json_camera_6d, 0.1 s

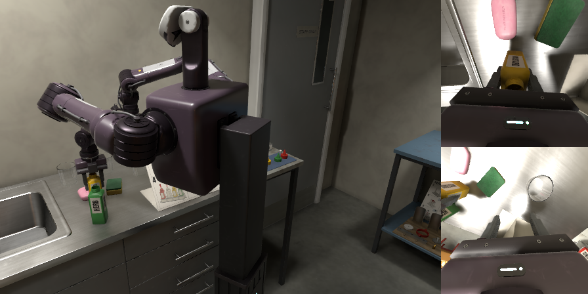R -384 -21 1416, -1 92 39, 32 -37 87, 64. L -507 155 1285, -1 92 39, 88 -18 45, 48. Base. Camera 751, 1 -92 -39
{"right": {"position": [-0.384, -0.021, 1.416], "rotation": [-0.948, -0.138, 0.288, 0.319, -0.368, 0.874], "gripper": 0.064}, "left": {"position": [-0.507, 0.155, 1.285], "rotation": [-0.484, -0.347, 0.803, 0.875, -0.179, 0.450], "gripper": 0.048}, "base": [0.000, 0.000, 0.000]}

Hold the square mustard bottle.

{"right": {"position": [-0.384, -0.021, 1.416], "rotation": [-0.948, -0.137, 0.288, 0.318, -0.368, 0.874], "gripper": 0.064}, "left": {"position": [-0.507, 0.155, 1.285], "rotation": [-0.485, -0.348, 0.802, 0.875, -0.180, 0.450], "gripper": 0.038}, "base": [0.000, 0.000, 0.000]}
